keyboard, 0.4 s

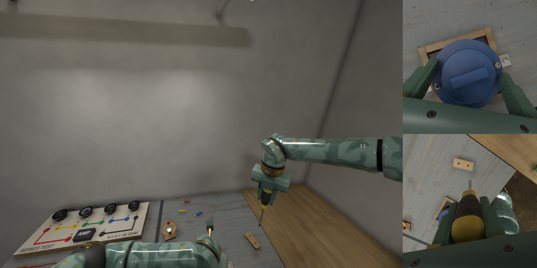R 235 393 379, 2 100 2, 81 0 -58, 29. L 41 623 312, 15 90 41, 94 1 -35, 85. Base. Camera 688, 0 35 94, 100 0 0

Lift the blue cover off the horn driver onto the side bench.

R> x29 L> f1 x40
